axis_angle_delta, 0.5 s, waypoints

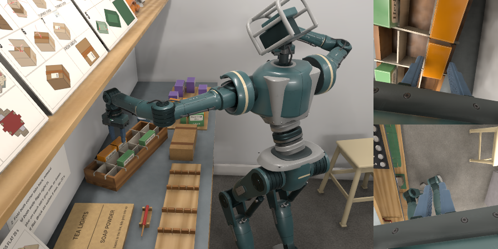R 369 -274 250, 1 -1 -100, -27 -96 1, 15. L 293 666 105, -1 0 -100, 76 65 -1, 46. Base. Camera -1083 934 943, 80 -35 -49, -42 -91 -3

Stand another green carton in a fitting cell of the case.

left position: 0.6 -1.3 1.4; rotation: -0.12 0.22 0.97 0.2
